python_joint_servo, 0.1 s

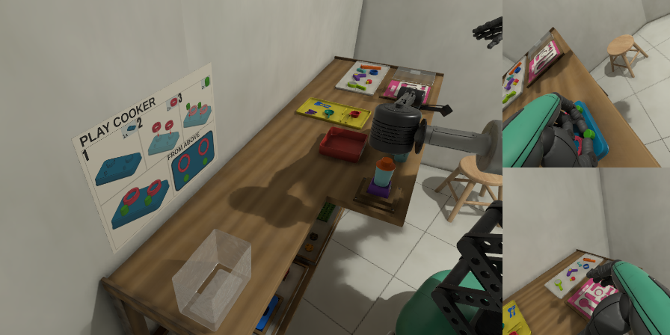R joints 8 59 55 143 68 -90 86, 430 -342 306, 60 48 -64, 69 -72 10, 96, tips 15 -12 123, 21 106 124, 4 106 125, -13 107 122, -28 104 102. L joints 103 31 -100 106 86 -43 1, 463 -65 14, 0 -1 -100, -27 96 -1, 2, tips 18 -34 106, 19 -57 108, 7 -44 63, -10 -43 57, -22 -42 51. Torso joints 165. Base. Camera 48 1012 650, 61 -53 -60, -66 -75 0
right.servo_j([0.133, 1.035, 0.952, 2.489, 1.182, -1.568, 1.493])
right.gripper.move(0.096)
right.move_thumb(0.015, -0.012, 0.123)
right.move_index(0.021, 0.106, 0.124)
right.move_middle(0.004, 0.106, 0.125)
right.move_ring(-0.013, 0.107, 0.122)
right.move_little(-0.028, 0.104, 0.102)
left.servo_j([1.797, 0.540, -1.752, 1.850, 1.509, -0.744, 0.023])
left.gripper.move(0.002)
left.move_thumb(0.018, -0.034, 0.106)
left.move_index(0.019, -0.057, 0.108)
left.move_middle(0.007, -0.044, 0.063)
left.move_ring(-0.010, -0.043, 0.057)
left.move_little(-0.022, -0.042, 0.051)
torso.move(0.165)
base.move(0.000, 0.000, 0.000)

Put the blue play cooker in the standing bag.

right.servo_j([0.133, 1.036, 0.949, 2.486, 1.181, -1.566, 1.493])
left.servo_j([1.783, 0.537, -1.759, 1.842, 1.499, -0.736, 0.020])
left.gripper.move(0.000)
left.move_thumb(0.019, -0.043, 0.101)
left.move_index(0.021, -0.047, 0.102)
left.move_middle(0.007, -0.045, 0.063)
left.move_ring(-0.011, -0.043, 0.057)
left.move_little(-0.021, -0.042, 0.052)
